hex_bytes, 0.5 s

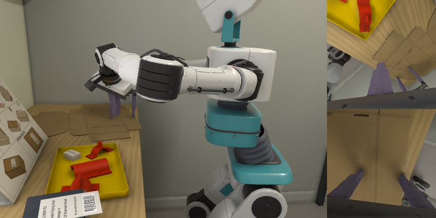R -198 385 1230, -2 100 3, 97 1 25, 99. L -167 268 897, -2 84 54, -88 -27 39, 0. Base. Camera 1201, 1 27 96, 100 -3 0

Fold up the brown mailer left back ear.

72B9BD80780F7D788138086274C81D63B712421FFE800800800
